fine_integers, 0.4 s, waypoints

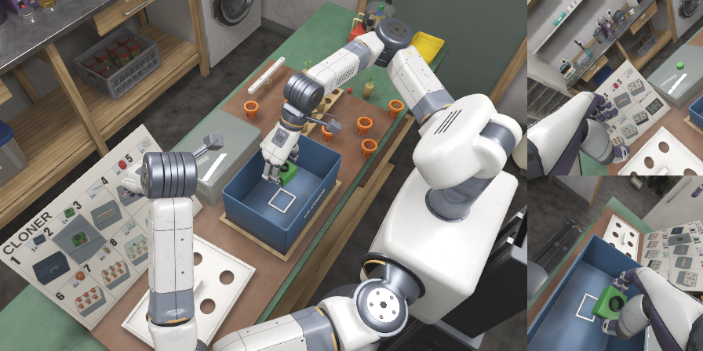R 416 -14 174, -2 -14 -99, 13 98 -14, 51, tips 17 14 124, 24 80 125, 6 80 125, -10 43 56, -22 42 51. L 520 280 337, 0 0 -100, -99 17 0, 59, tips 15 -10 124, 21 -85 126, 4 -84 125, -12 -85 122, -27 -87 109. Base. Camera 105 510 1022, 33 -46 -82, -82 -58 -1
41584,-1352,17376,-2005,-31167,2207,5093,1652,1402,12425,2360,8002,12537,648,7988,12506,-984,4317,5587,-2184,4174,5051,51993,28002,33727,-20215,24023,-25,5947,1454,-982,12419,2097,-8450,12552,407,-8408,12537,-1239,-8527,12165,-2739,-8703,10913,0,0,0

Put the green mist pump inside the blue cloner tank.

41530,-1235,8043,1,-31395,2181,3635,1841,4070,11841,2272,6537,12340,614,6652,12203,-1007,4265,5575,-2112,4090,5097,51999,27971,33699,-20221,24021,-25,5996,1468,-950,12420,2094,-8471,12552,411,-8429,12540,-1242,-8527,12168,-2790,-8695,10877,0,-1,0
